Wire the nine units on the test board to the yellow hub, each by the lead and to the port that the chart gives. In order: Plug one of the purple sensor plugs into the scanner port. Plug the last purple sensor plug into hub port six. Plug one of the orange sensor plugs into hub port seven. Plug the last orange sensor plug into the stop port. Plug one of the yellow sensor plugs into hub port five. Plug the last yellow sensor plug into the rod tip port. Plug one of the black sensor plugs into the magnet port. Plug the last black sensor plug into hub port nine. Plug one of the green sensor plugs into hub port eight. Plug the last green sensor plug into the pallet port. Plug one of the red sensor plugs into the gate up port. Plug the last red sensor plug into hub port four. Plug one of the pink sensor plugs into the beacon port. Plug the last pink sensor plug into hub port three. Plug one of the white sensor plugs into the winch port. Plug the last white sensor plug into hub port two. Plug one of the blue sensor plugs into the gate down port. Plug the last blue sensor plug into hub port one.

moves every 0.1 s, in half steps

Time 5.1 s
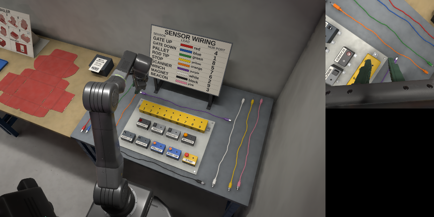C558 R444778457469594510472480594036e436678374

R529592578494590542500
R526592575494590542500
R518594574494588542500
R514596570495582540500
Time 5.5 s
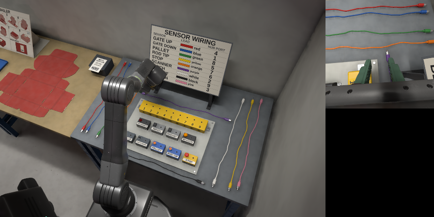C558 R450801476454582534548491587036e446690389

R505590559497562531500
R498576547497540520500
R493552529499520510500
R492528514
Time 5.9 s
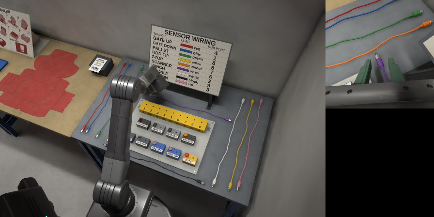C558 R450815485453577544569501573036e450701400

R495510503
hold
hold
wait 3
R498496497
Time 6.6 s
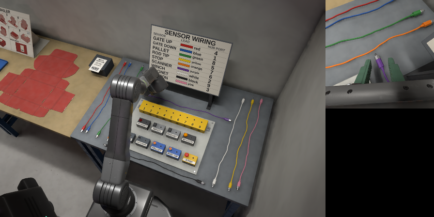C558 R449816485453577544569500572036e450702401

hold
hold
hold
R497512502
R492526507
